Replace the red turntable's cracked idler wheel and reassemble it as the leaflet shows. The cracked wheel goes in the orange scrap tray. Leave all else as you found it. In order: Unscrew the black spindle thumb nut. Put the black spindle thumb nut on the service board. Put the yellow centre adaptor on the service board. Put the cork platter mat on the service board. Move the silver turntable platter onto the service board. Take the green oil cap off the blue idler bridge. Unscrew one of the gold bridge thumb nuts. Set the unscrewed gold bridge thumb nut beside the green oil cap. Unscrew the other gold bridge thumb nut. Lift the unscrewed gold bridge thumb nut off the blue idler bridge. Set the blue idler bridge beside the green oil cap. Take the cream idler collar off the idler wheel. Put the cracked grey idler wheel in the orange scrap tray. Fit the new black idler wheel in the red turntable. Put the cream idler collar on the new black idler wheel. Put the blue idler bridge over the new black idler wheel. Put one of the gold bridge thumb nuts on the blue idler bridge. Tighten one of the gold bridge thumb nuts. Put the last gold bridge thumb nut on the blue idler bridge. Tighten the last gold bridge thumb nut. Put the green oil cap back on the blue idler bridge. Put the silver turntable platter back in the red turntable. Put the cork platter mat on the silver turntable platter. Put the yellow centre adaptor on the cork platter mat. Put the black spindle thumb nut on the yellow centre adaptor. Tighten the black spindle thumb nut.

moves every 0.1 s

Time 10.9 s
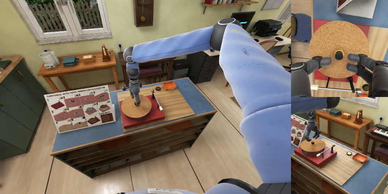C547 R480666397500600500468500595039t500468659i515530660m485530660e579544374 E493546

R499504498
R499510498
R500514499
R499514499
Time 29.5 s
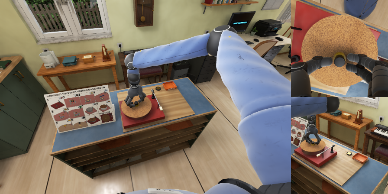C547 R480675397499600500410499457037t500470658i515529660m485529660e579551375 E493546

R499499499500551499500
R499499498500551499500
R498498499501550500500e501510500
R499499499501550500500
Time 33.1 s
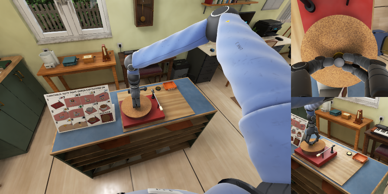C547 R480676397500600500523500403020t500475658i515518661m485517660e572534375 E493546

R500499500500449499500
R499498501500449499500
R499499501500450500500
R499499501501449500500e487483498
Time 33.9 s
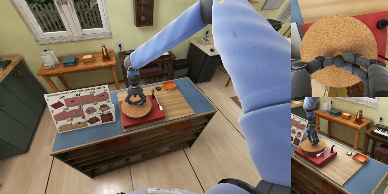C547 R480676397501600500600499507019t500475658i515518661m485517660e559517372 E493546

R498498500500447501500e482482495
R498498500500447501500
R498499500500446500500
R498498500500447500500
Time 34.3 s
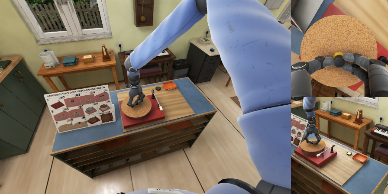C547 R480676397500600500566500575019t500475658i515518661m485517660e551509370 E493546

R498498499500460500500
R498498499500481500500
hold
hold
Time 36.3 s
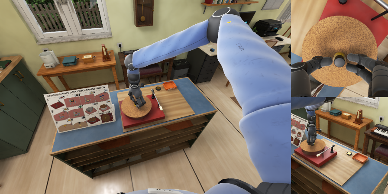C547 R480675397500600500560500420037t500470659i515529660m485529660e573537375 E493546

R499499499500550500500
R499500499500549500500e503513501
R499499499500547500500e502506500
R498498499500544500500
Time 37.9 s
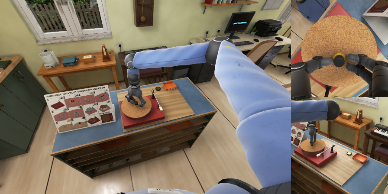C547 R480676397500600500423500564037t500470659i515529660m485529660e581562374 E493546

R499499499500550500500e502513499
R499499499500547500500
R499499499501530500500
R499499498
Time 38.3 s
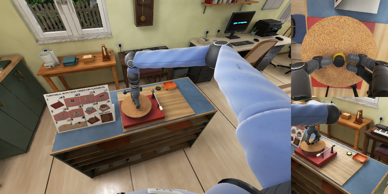C547 R480675397500600500474500597037t500470659i515529660m485529660e582566374 E493546

hold
hold
R499499499t500505500i500496500m500496500e497496501
Ri500495500m500495500e498491501
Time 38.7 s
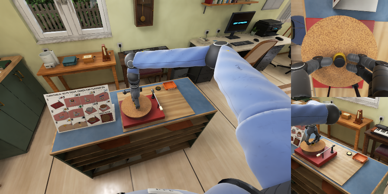C547 R480675397500600500475500597035t500471659i515529660m485529660e582565374 E493546

Rt500505500i500495500m500495500
R499499499i500495500m500495500
R500499499500498500500t500497500i500495500m500495500
R499499499500494500500i500495500m500495500
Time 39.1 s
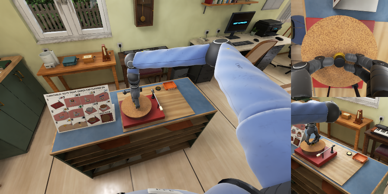C547 R480675397500600500474500597026t500474659i515522660m485522660e582563374 E493546

R499499499500477500500i500495500m500495500
R499499499500460499500i500495500m500495500e497491501
R499498499500451499500i500495500m500499500
R499498498499449500500t500503500i500499500e497486501
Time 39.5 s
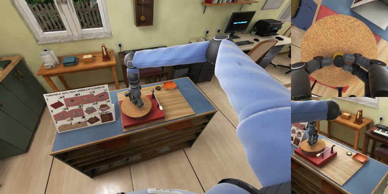C547 R480675397500600500432500573024t500471659i515518660m485517660e581559374 E493546

R500498498499448500500t500506498i500498498m500498498
R500498498500449500500t500509497i500496497m500495498
R500499498500450500500t500508496i500494496m500494497
R500499499500449500500t500507497i500494497e494483501
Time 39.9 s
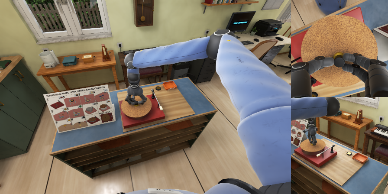C547 R480675397500600500401500516020t500475658i515518660m485518660e580554375 E493546

R500499499500449499500t500508497i500492497m500492497
R500499499500449499500
R500499499500449500500e494486499
R500499499500449500500
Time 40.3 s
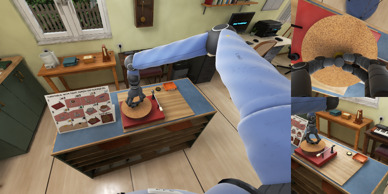C547 R480677397500600500416500445020t500476658i515518660m485517660e577548375 E493546

R500499499500449499500
R500499500500449499500e492483500
R500499500500449500500
R500499500500450500500
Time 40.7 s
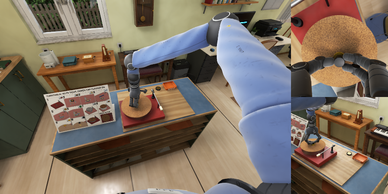C547 R480675397500600500485499401019t500476658i515518661m485517660e574539375 E493546

R500499500500449499500e490481499
R500499500501449500500
R500499500501449500500
R500499500500449500500e488482498
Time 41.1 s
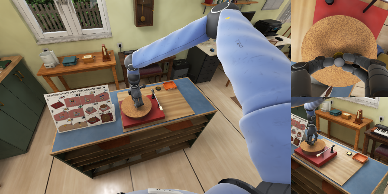C547 R480675397500600500556500417019t500476658i515518661m485517660e570531375 E493546

R500499500500449500500
R499499500501449500500
R499499500501448500500
R499499500500447500500e483482497
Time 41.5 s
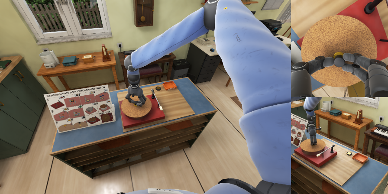C547 R480675397500600500598500479019t500476658i515518661m485517660e564523373 E493546

R499499500500447500500
R499499500500447500500
R499499500500448500500e482482495
R499499500500447500500
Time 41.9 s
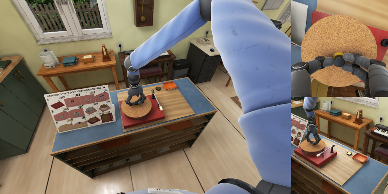C547 R480675397500600500585500553019t500476658i515518661m485517660e557514371 E493546

R499498500500446500500
R498498499500447500500
R499499499500460500500e483488495
R499499499500481500500
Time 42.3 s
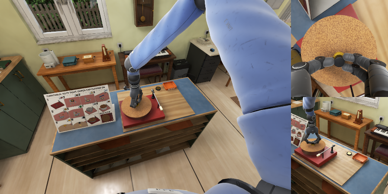C547 R480675397500600500529500596019t500475658i515518661m485517660e549506368 E493546

hold
Rt500506498i500493497m500494497
Rt500505498i500495497m500495497
Rt500502499i500497499m500497499
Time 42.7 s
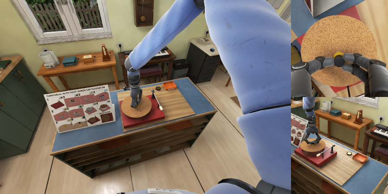C547 R481675397500600500526500597019t500475658i515518661m485517660e548505368 E493546

R499498499500502500500t500500499i500501500m500501500e507509504
R498498499500509500500t500499500i500502500m500502500e512513505
R499498499500519500500t500497500i500503500m500503500
R499498499500532500500t500496500i500504500m500504500
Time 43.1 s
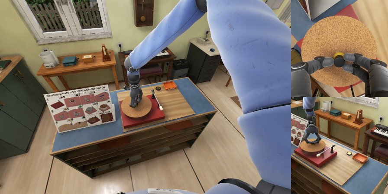C547 R480675397500600500539500592023t500473658i515520661m485519660e552508369 E493546

R499498499500544500500t500491502i500510500m500510500
R499499498500551500500t500495500e518522507
R499499498500552500500t500499500
R499499499501552500500t500502499i500502499
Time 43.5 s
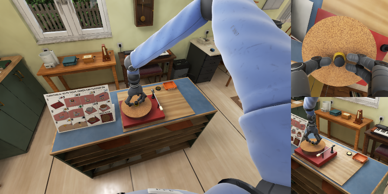C547 R480675397500600500589500546039t500467659i515529661m485528660e560516372 E493546

R499499499501553500500t500502500e516522505
R499499498500553500500
R499499499500552500500t500501500
R499500499500550500500e512522504
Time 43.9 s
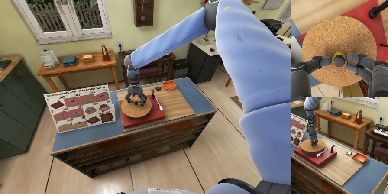C547 R480674397500600500596500471037t500469659i515529660m485529660e567525373 E493546

R499499499501550500500
R499499499501551500500
R499499498500551500500e511520502
R499499498500551500500
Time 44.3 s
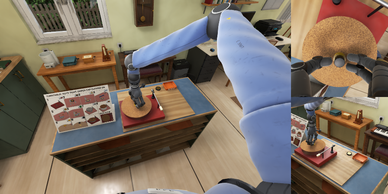C547 R480675397499600500559500419037t500469659i515529660m485529660e572533374 E493546

R499499498500551500500
R499499499500551500500
R499499499500550499500e506517501
R499499499500550499500
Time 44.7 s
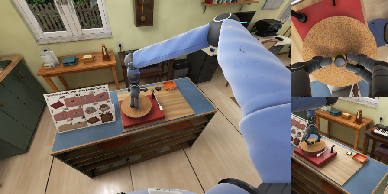C547 R480674397500600500479500402037t500469659i515529660m485529660e575540375 E493546

R498499499500550500500
R499499499501551500500e507518501
R500499499501551500500
R499499498500550500500
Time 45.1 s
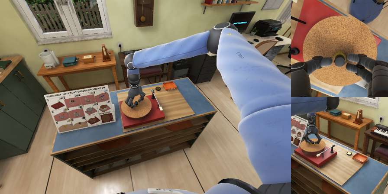C547 R480676397500600500418500443037t500469659i515529660m485529660e578549375 E493546

R498501498500550500500e504519500
R499499499500551500500
R499499499500550500500
R499498499500550500500e502513500
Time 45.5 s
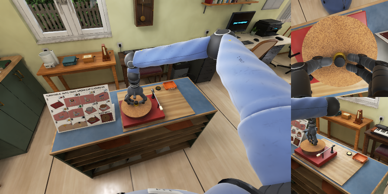C547 R480674397500600500400500504037t500469659i515529660m485529660e580555375 E493546

R499499499501550499500
R499499498501550500500
R499500498500551500500
R500498499500551500500e502515499
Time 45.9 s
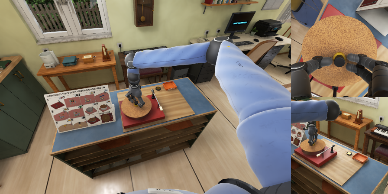C547 R480675397500600500436500577037t500469659i515529660m485529660e582562374 E493546

R499499499500547500500
R499499499501530500500
R498499499501511500500
hold
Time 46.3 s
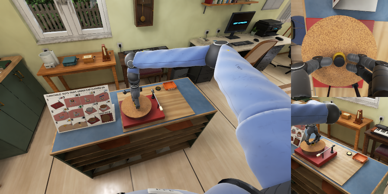C547 R480675397500600500476500597037t500469659i515529660m485529660e582565374 E493546

hold
Rt500504500i500496500m500495500e498494501
R500500498t500505500i500495500e498491501
R499500499i500495500m500495500e497495501
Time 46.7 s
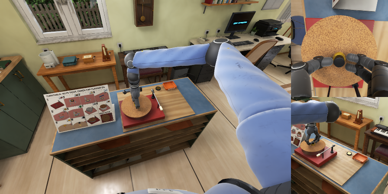C547 R480675397500600500476500597031t500472659i515526660m485526660e581563374 E493546

R499499499500499500500t500503500i500495500m500495500e500499500
R499499499500498500500t500498500i500495500m500495500
R499499499500494500500i500495500m500495500
R499499499500477500500i500495500m500495500
